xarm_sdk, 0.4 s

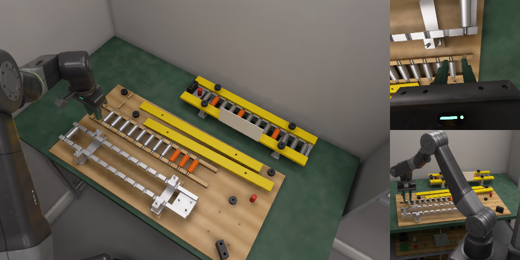R 613 -149 81, -1 0 -100, 74 67 0, 26. Base. Camera -32 -258 905, 51 -21 -84, -28 -96 6
arm.set_servo_cartesian([612.6, -148.6, 81.2, -179.8, -0.3, 132.0])
arm.set_gripper_position(202)
base.move(0.0, 0.0, 0.0)

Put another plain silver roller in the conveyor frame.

arm.set_servo_cartesian([630.1, -184.4, 61.8, -179.8, 0.0, 132.0])
base.move(-0.1, 0.1, 0.0)
